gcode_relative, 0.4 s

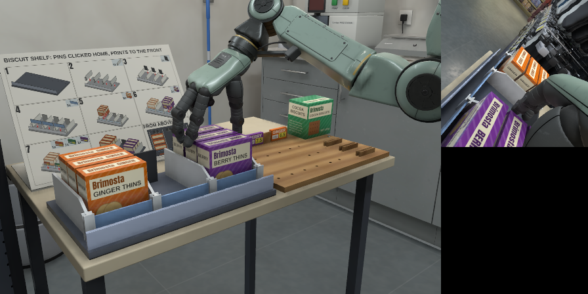R 389 365 918, 12 8 -99, -35 94 4, 109, tips 20 -9 148, 30 117 152, 8 119 150, -14 51 67. Base. Camera -405 565 1151, 92 -25 -31, -27 -96 -1

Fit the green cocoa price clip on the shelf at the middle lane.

G91 G1 X0.0 Y-0.3 Z26.6 A0.0 B0.0 C0.0 S115.2
M100 (thumb) 0.3 -1.8 -0.2
M100 (index) 0.8 3.7 -0.5
M100 (middle) 0.1 5.8 0.0
M100 (ring) 0.0 -1.3 6.5
